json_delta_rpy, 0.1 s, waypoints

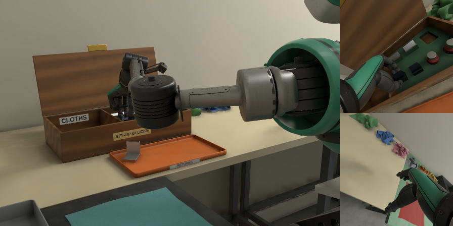R 435 -347 135, 0 0 -100, 100 0 0, 96, tips 15 -12 123, 21 106 124, 4 106 125, -13 107 122, -28 104 102. L 649 346 85, 1 0 -100, -100 -2 -1, 22, tips 15 -26 124, 24 -64 125, 6 -64 126, -10 -43 56, -22 -42 51. Base. Camera -450 814 434, 84 -48 -27, -50 -87 -1

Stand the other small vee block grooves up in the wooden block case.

{"right": {"position": {"x": -0.3, "y": -0.2, "z": 0.1}}, "left": {"position": {"x": -0.3, "y": -0.9, "z": -1.4}, "grip": 0.08, "thumb": {"thumb_x": 3.0, "thumb_y": -27.7, "thumb_z": -9.9}, "index": {"index_x": -2.9, "index_y": 13.7, "index_z": -5.0}, "middle": {"middle_x": -0.8, "middle_y": 14.7, "middle_z": -6.3}, "ring": {"ring_x": -0.1, "ring_y": -0.3, "ring_z": -0.1}, "little": {"little_x": 0.4, "little_y": 0.0, "little_z": -0.1}}, "base": {"forward": 0.0, "left": -0.1, "turn_left": -0.1}}
